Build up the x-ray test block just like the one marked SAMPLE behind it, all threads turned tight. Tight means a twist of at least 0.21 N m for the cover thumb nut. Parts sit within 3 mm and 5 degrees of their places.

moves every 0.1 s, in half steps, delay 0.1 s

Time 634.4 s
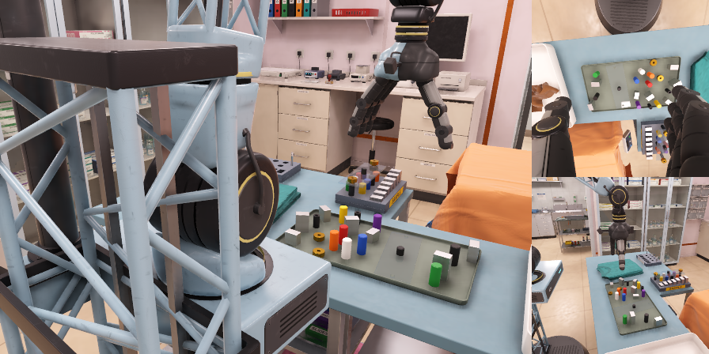C520 R570555459500600499424500565152t500408676i530590678m500590678r470590678e494432389

hold
Ri500503499r500503499
Ri500513494r500513494
Ri500520490r500520490
Ri500528483r500528483
Ri500521485r500521485
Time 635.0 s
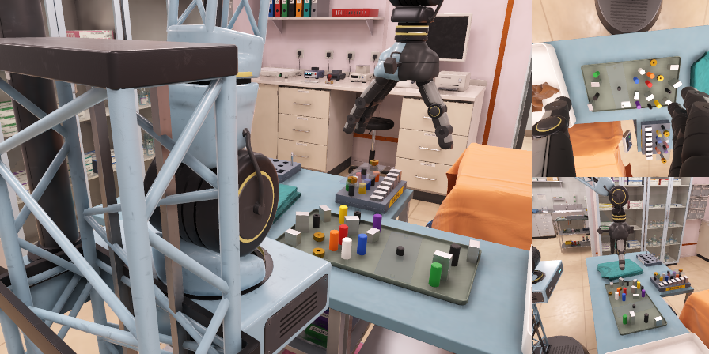C520 R570555459500600499424500565152t500408676i530606671m500590678r470606671e494432389

Ri500511491r500511491
Ri500505496r500505496
hold
Ri500505496r500505496
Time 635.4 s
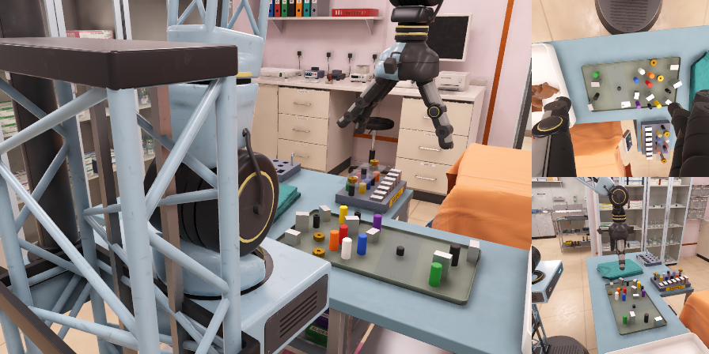C520 R570555459500600499424500565152t500407676i530619662m500590678r470619662e494432389

Ri500505496r500505496 B500500502
B500500506
B500500511
Ri500502498r500502498 B500500518
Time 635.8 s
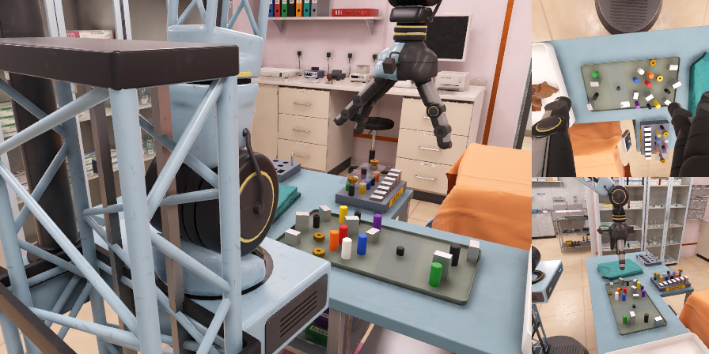C520 R569555460500600499423500564152t500407676i530623659m500590678r470623659e494432389

B500500524
B500500530
R498500500i500503497r500503497 B500500535
B500500541
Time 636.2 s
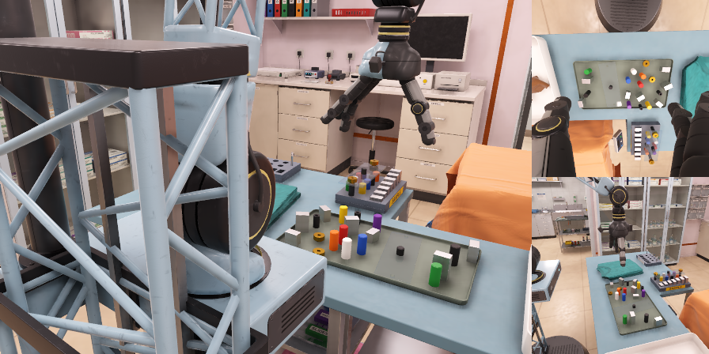C520 R562555466500600499419500559152t500407676i530622659m500590678r470622659e492432390

B500500547
B500500552
R500500502 B500500557
B500500561
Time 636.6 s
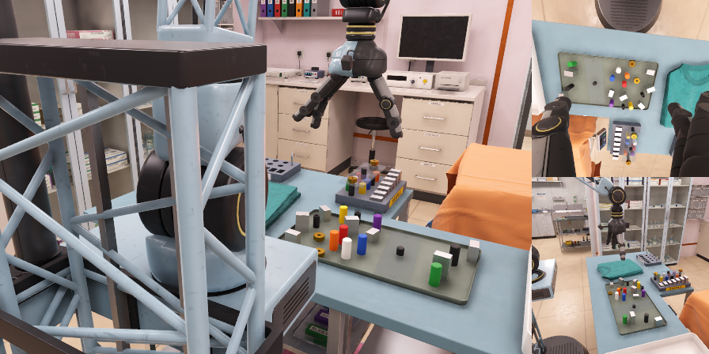C520 R547555477500600499412500547152t500407676i530622659m500590678r470622659e489432392

R498500500 B500500565
B500500569
B500500573
B500500576
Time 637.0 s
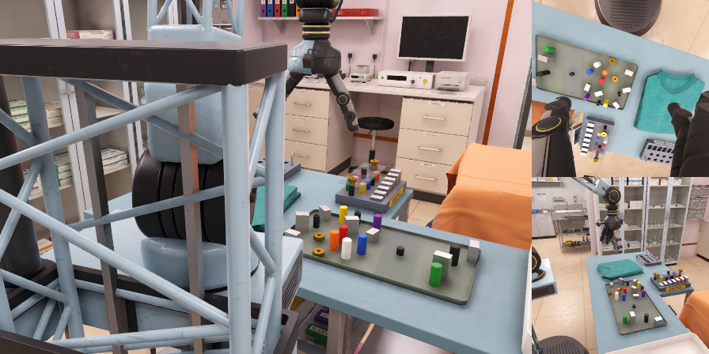C520 R521555491500600499404500527152t500407676i530622659m500590678r470622659e482432395

B500500579
B500500582
B500500584
B500500585
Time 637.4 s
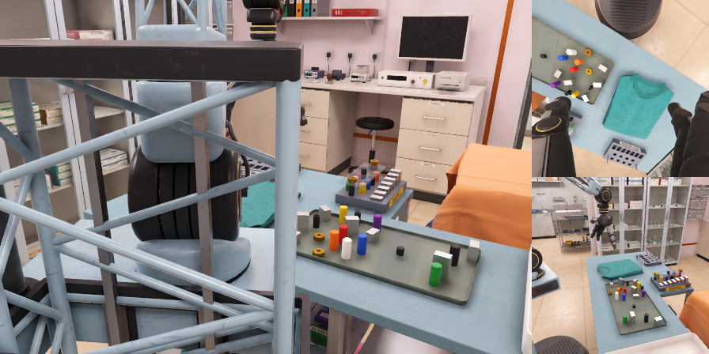C520 R491555498500600499400500505152t500407676i530622659m500590678r470622659e475432397

B500500586
B500500587
R498500500 B500500587
B500500587
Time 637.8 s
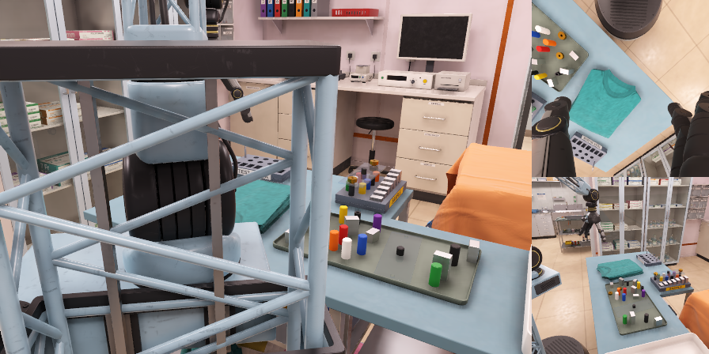C520 R463555499500600499401500484152t500407676i530622659m500590678r470622659e469432397

B500500587
B500500586
B500500585
B500500583
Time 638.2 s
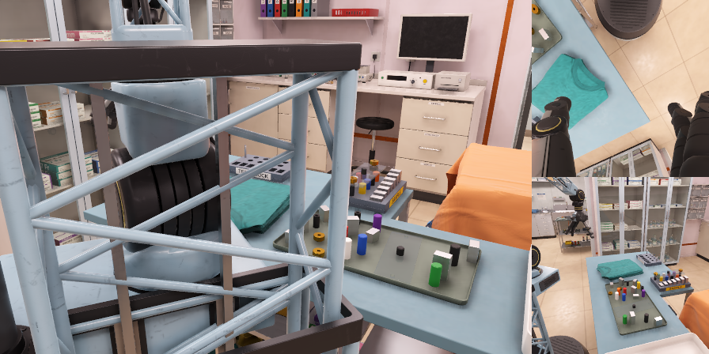C520 R430555493501600499408500460152t500407676i530622659m500590678r470622659e461432395

B500500581
B500500577
B500500574
B500500571
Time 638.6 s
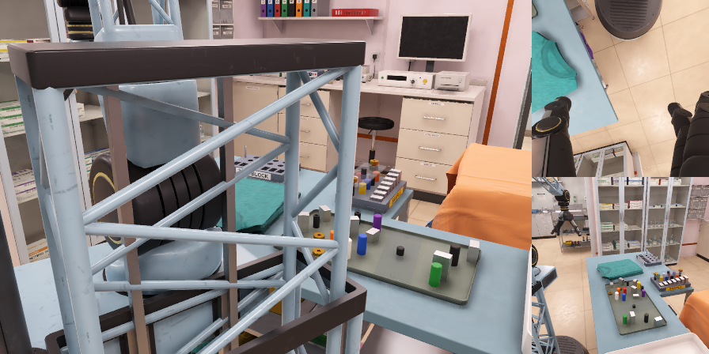C520 R402555480501600499419500441152t500407676i530622659m500590678r470622659e454432391

R502498502 B500500568
B500500564
B500500559
B500500555
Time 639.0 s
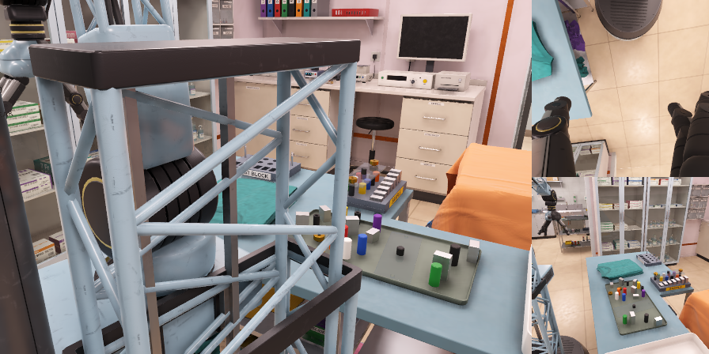C520 R382555465501600500432500427152t500407676i530622659m500590678r470622659e450432387

B500500550
B500500544
B500500538
B500500533
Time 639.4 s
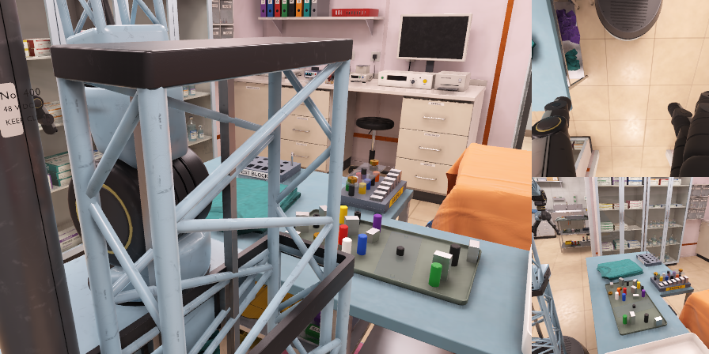C520 R369555452501600500443500418152t500407676i530622659m500590678r470622659e447432384

B500500528
R502500502 B500500522
B500500515
B500500509
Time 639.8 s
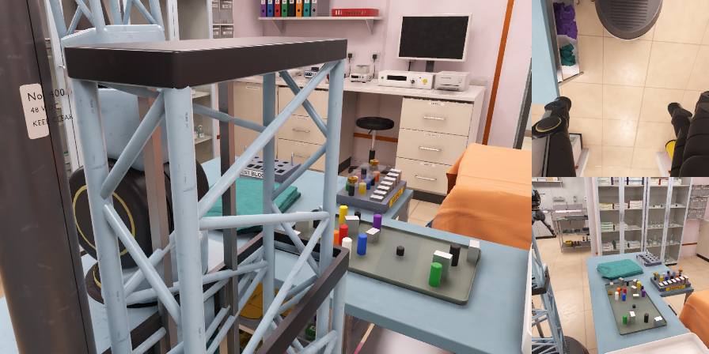C520 R363555444501600500449500414152t500407676i530622659m500590678r470622659e445432381

B501500503
B507500501
B516500500
R498502502 B528500500
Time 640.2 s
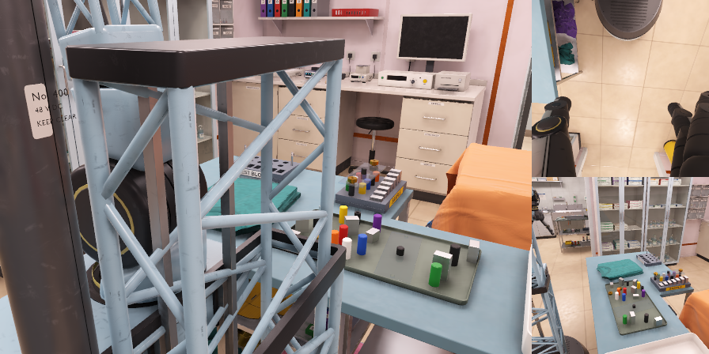C520 R362555443501600500450500413152t500407676i530622659m500590678r470622659e444432381

B538500500
B547500500
B555500500
B562500500
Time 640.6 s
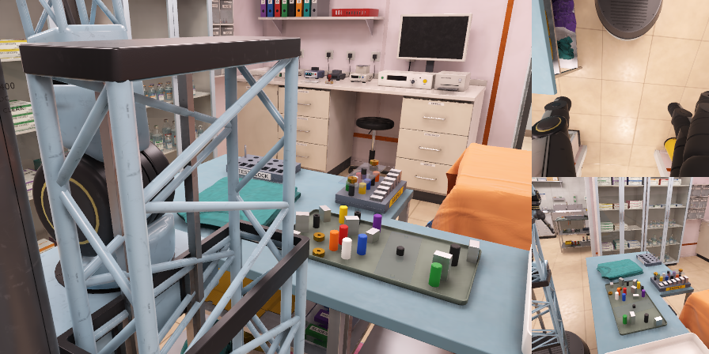C520 R348555452501600500450500413152t500407676i530622659m500590678r470622659e432432388

B568500500
B571500500
B573500501
B573500501
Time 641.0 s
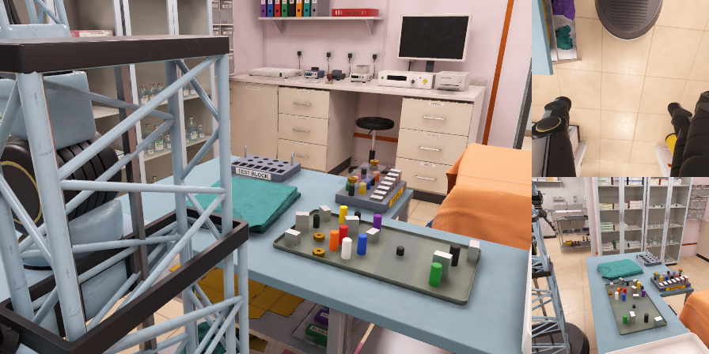C520 R324555466501600500450500413152t500407676i530622659m500590678r470622659e409432402

B572500501
B568500500
B563500500
B557500500
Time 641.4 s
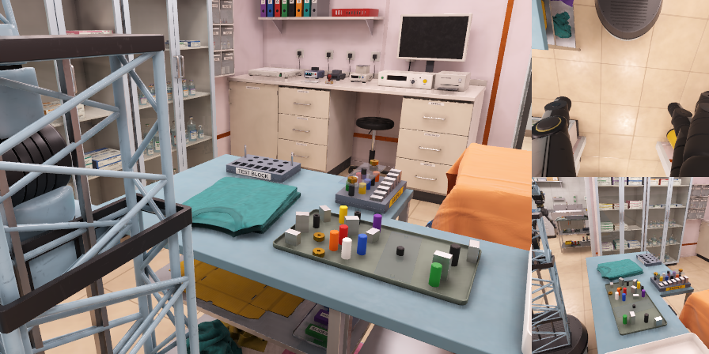C520 R299555480501600500450500413152t500407676i530622659m500590678r470622659e384432416

B549500501
B540500501
B530500500
B519500500
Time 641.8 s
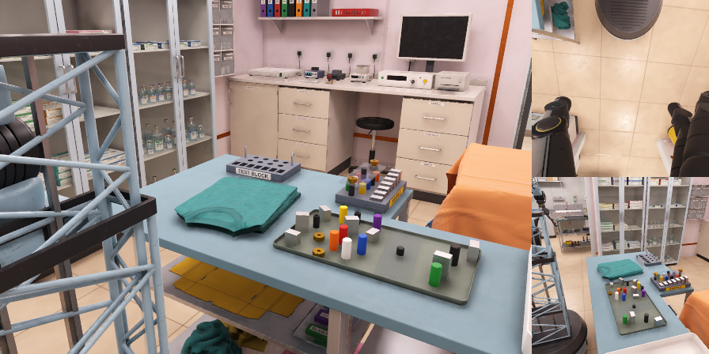C520 R282555489501600500450500413152t500407676i530622659m500590678r470622659e366432426

B508500500
B502500497
B500500491
B501500484
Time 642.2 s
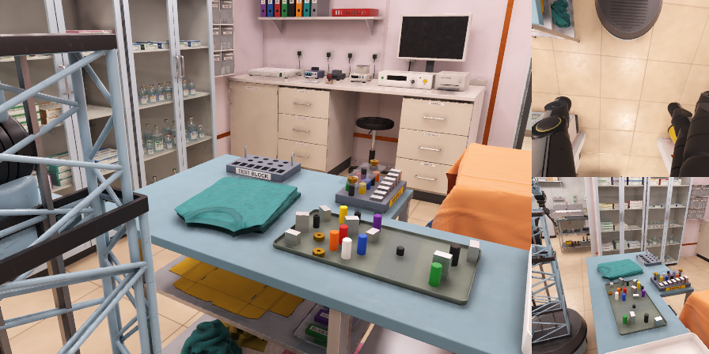C520 R280555491501600500450500414152t500407676i530622659m500590678r470622659e362432429

B502500478
B502500471
R500500502 B502500465
B503500459
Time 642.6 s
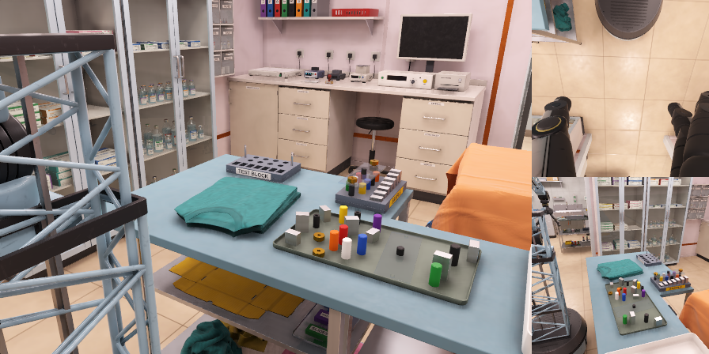C520 R285555499501600500444500417152t500407676i530622659m500590678r470622659e362432431

B504500453
B504500447
B504500442
B504500438
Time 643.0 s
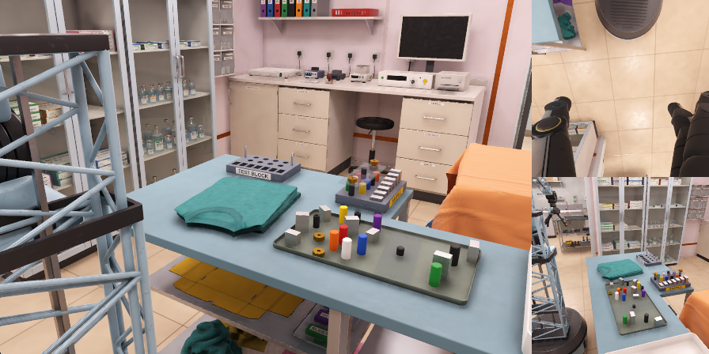C520 R296555513501600500433500425152t500407676i530622659m500590678r470622659e364432435

R502500502 B505500433
B505500429
B506500425
B506500422
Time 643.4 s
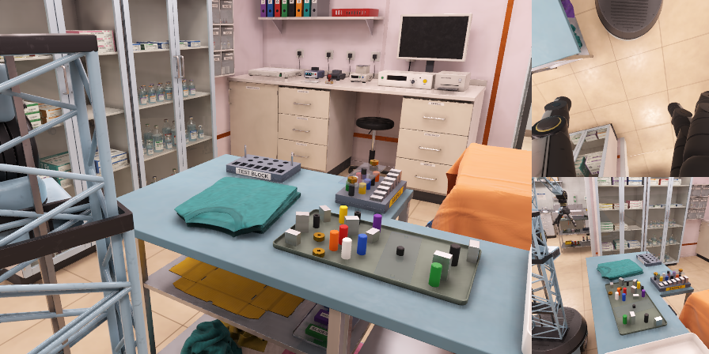C520 R316555530501600499420500439152t500407676i530622659m500590678r470622659e367432440

B506499419
B506499417
B507499416
B507499415
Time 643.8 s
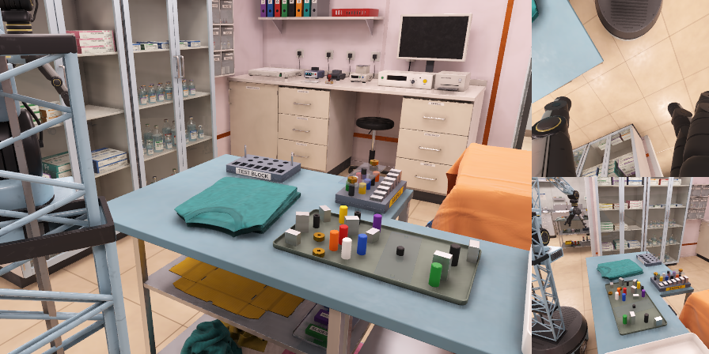C520 R342555545501600499409500459152t500407676i530622659m500590678r470622659e372432446

B506499413
B506499413
B506499414
B507499415
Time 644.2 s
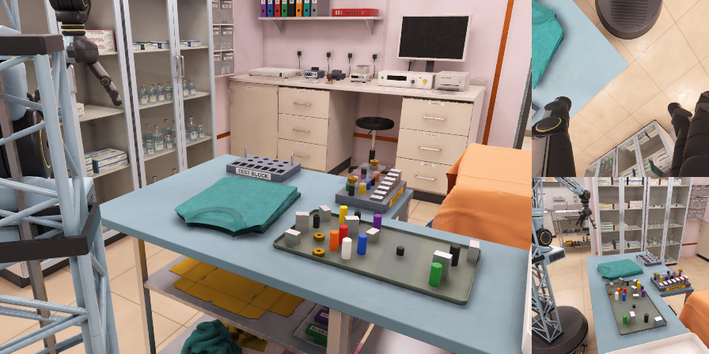C520 R374555554500600499402500482152t500407676i530622659m500590678r470622659e378432451

B507499416
B506499417
B506499420
B505499423
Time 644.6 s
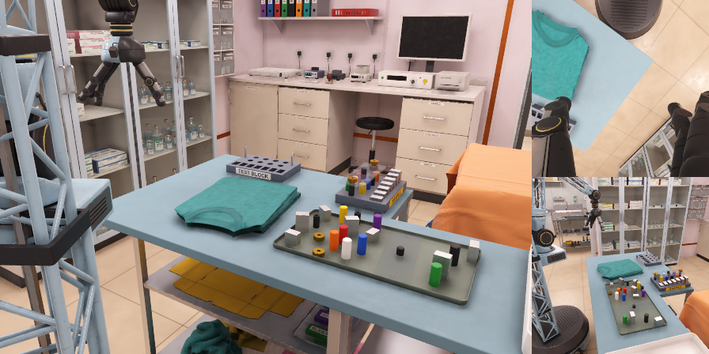C520 R406555556500600499400500506152t500407676i530622659m500590678r470622659e386432455

B506499427
B505499430
B505499434
B504499439
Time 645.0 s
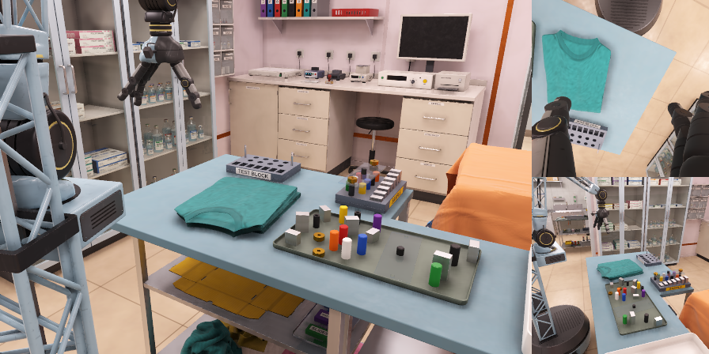C520 R433555551500600499404500526152t500407676i530622659m500590678r470622659e393432456

B504499444
B504500449
R498500500 B503500454
B503500460
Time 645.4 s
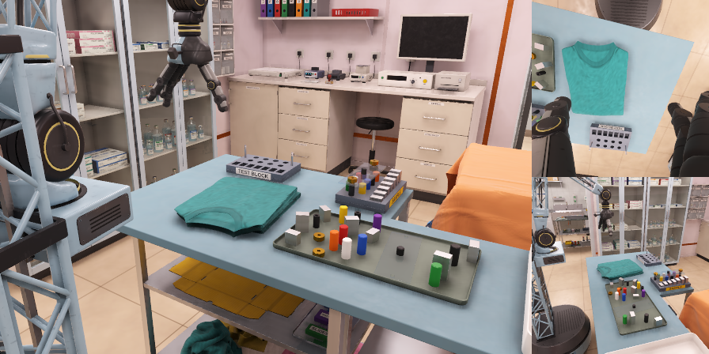C520 R452555544500600499409500541152t500407676i530622659m500590678r470622659e398432456

B502500466
B502500473
B501500479
R498498500 B501500486
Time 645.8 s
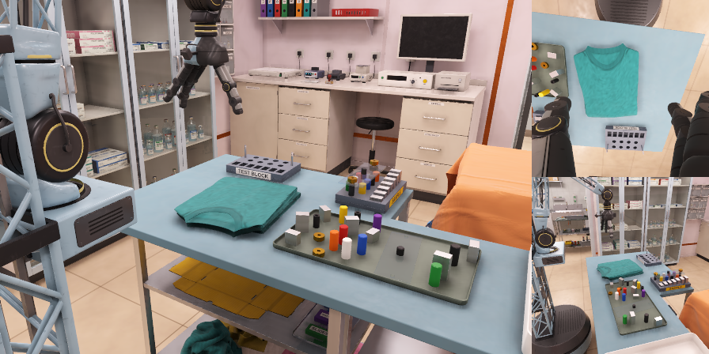C520 R463555538500600499413500549152t500407676i530622659m500590678r470622659e402432455

B500500492
R498500502
hold
R500500500
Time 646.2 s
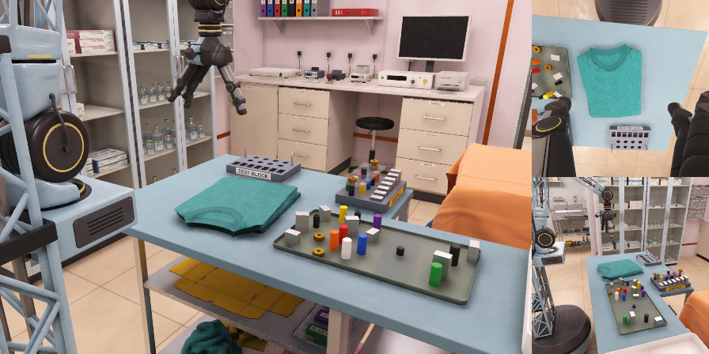C520 R465555537500600499414500551152t500407676i530622659m500590678r470622659e403432455

hold
hold
hold
R502498500i500503497r500503497
R509488494t500504500m500496500
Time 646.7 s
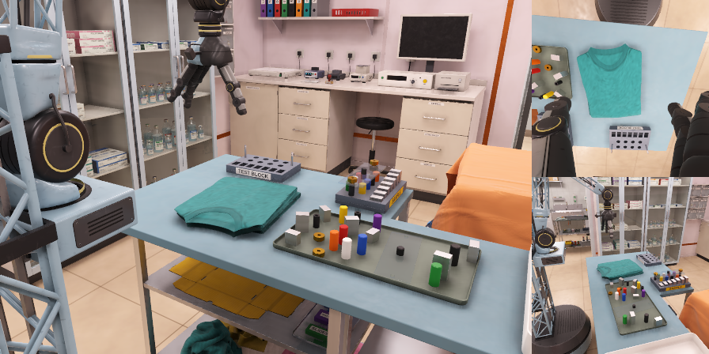C520 R465555537500600499414500551152t500407676i530622659m500590678r470622659e402432455

R518476487500498500500t500507500m500493500
R529472479t500510500i500503497m500491500r500503497
R540476471500498500500t500510499m500490499
R555484463500496500500t500509499m500490499
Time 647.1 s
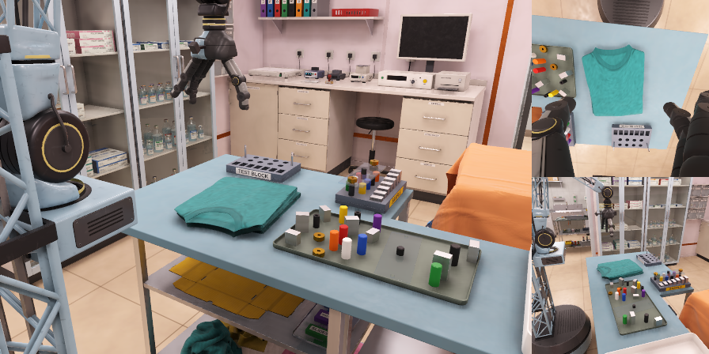C520 R469551534500600499413500550142t500416676i530621660m500581679r470621660e402432453

R565488455500496500500t500508500m500490500
R573494449500496500500t500507500m500490500
R575498449500496500500t500506500m500489500
R575500449500496500500t500507500m500489500
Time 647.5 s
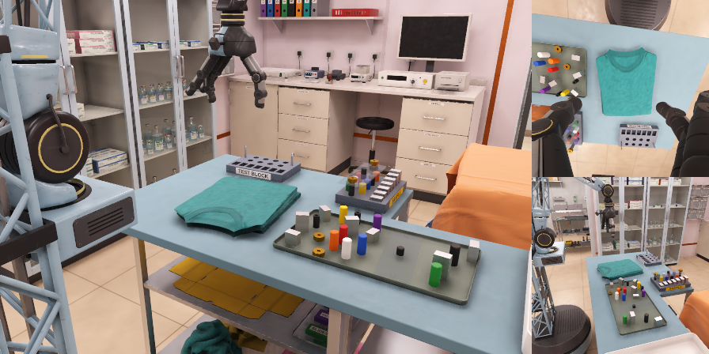C520 R482549524499600500412499547119t500426676i530621660m500568678r470621660e404432453

R575500449500496500500t500507500m500489500
R573500449500496500500t500508499m500489500
R574500447500496500500t500508499m500488500
R575500449500496500500t500509500m500488500
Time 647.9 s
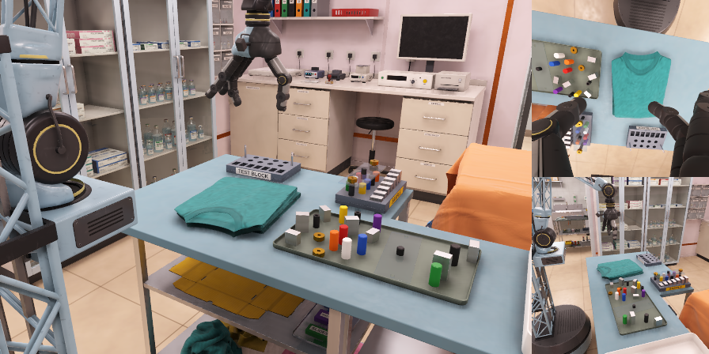C520 R497549514498600500410498544097t500434676i530621660m500555678r470621660e408433455

R574500447t500509500m500488500
R575500449500496498500t500509500m500489500
R575500449500496498500t500509500m500489500
R575500449500496500500t500509500m500488500
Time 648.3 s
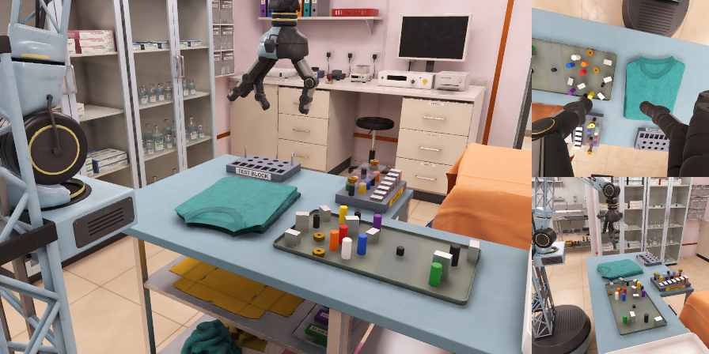C520 R513549504498600500409498542074t500443676i530621660m500541678r470621660e415434459

R575500449500496500500t500510500m500488500
R571508450500496500500t500511500m500490500
R567518452500496498500t500512500m500495500
R563532455500496498500t500512500m500497500
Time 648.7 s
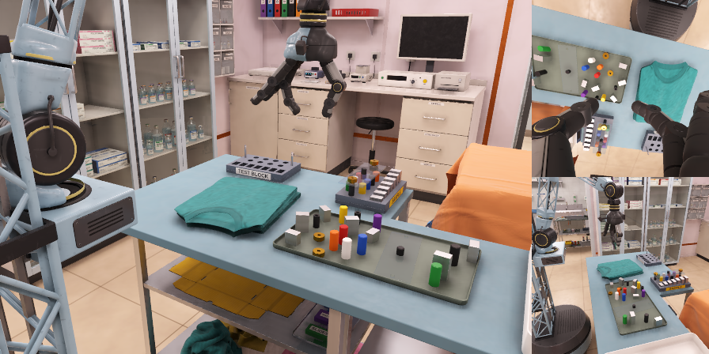C520 R527550493497600501408497539050t500455676i530621660m500528678r470621660e424437463

R558542460500496500500t500512500
R547558468500496500500t500512500
R535574476500496500500t500503499i500503497m500495499r500503497
R524584484500496498500t500508497i500501499m500484495r500501499e545524525
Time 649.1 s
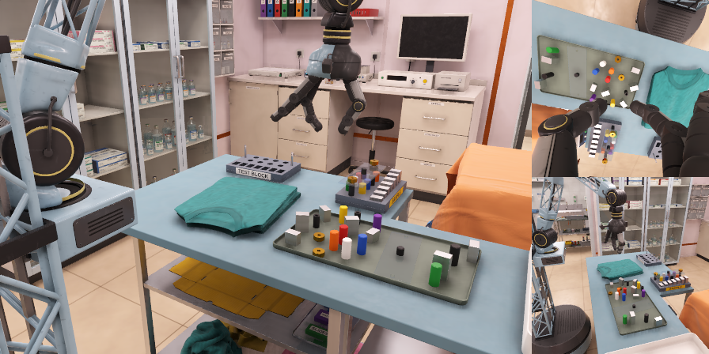C520 R538559486496600501407496536034t500468676i530621660m500526678r470621660e435441467

R518586487500496498500t500502500i500504496m500501500r500504496e543524525
R514586489500496498500t500502500m500501500e542524523
R513586492500496500500t500501501i500503497m500509502r500503497
R509588494500496500500i500503497r500503497
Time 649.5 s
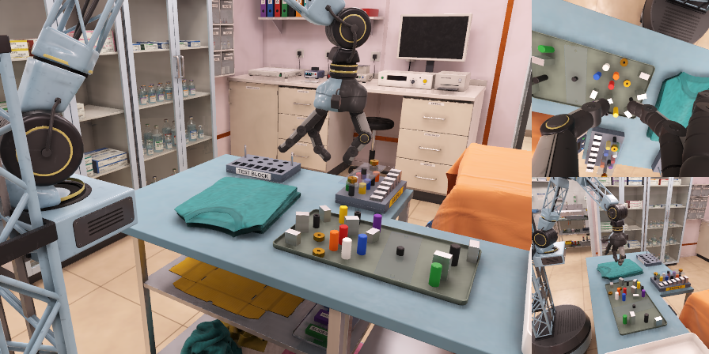C520 R542579483496600500406496533028t500471675i530620662m500522677r470620662e447448473

R506590497502496500500i500503497m500503501r500503497
R503588495502496500500i500506494r500506494
R505584495500496500500
R504578497500496500500e544528499
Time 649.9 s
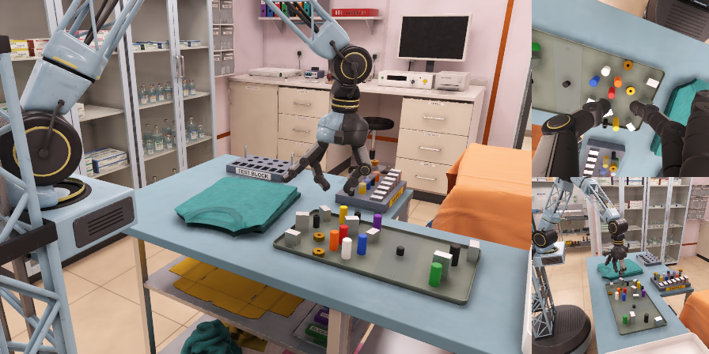C520 R543595482496600501405496531030t500472675i530618662m500525678r470618662e454452474

R502570500500496498500e544524483
R500558498i500506495e540518471
R502548500502498500500r500506495e536516472
R500540500502498500500i500504497e530514475
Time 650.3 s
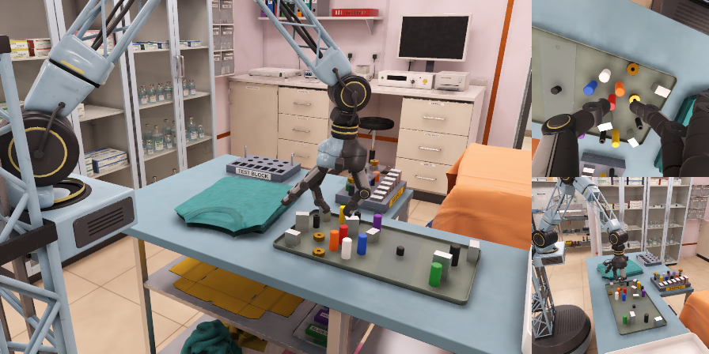C520 R544609482496600500404496529030t500472675i530621660m500525678r470619662e463457472

R500532500i500502498r500504497e522512484
R498518500r500502498
hold
R500500500i500501499
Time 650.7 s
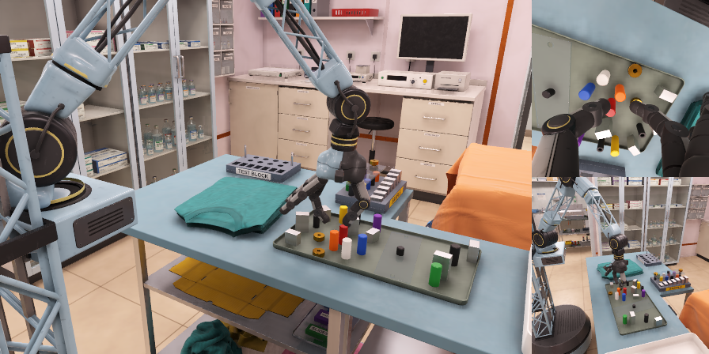C520 R544615482496600501404496528030t500472675i530624658m500525678r470624658e468460469

Rr500501499
hold
R498510498
R497528496
R497542494500500502500e528520487
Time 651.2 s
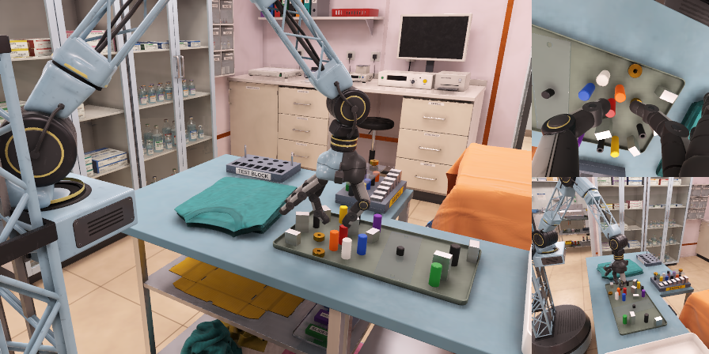C520 R543616482496600501404496528030t500472675i530625657m500525678r470625657e468460469

R499544496e532520483
R500530498t500502500m500497500e522514488
R500516500t500504500m500496500
Rm500496500
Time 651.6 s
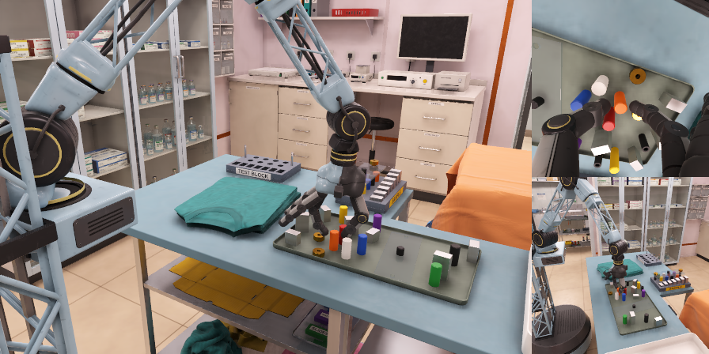C520 R543624481495600501404495528028t500473675i530625657m500524678r470625657e473464467

R500500500t500504500m500496500
Rt500504500m500496500
Rm500496500
Rt500501500m500501500
